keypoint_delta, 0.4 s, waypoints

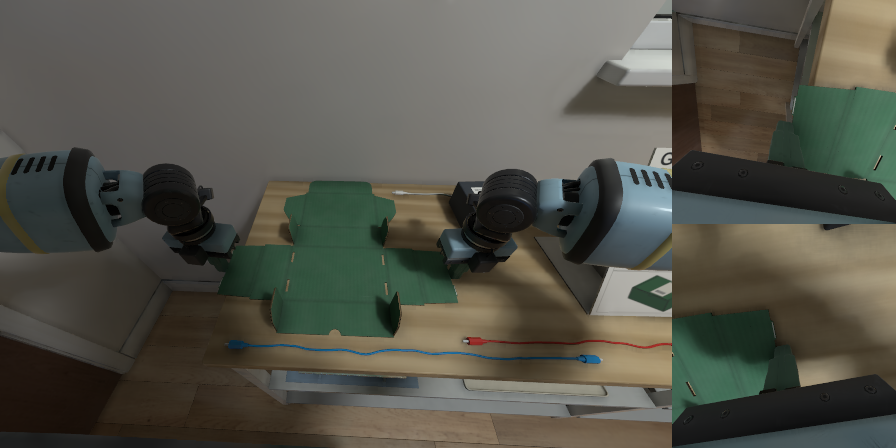R 251 441 264, 2 100 3, 100 -2 3, 0. L -246 442 281, 0 100 5, 99 1 -12, 0. Base. Camera 454, 0 74 67, 100 0 0

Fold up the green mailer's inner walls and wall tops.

R496492477498494542498495538 L502492477504495541504495537 B500500500
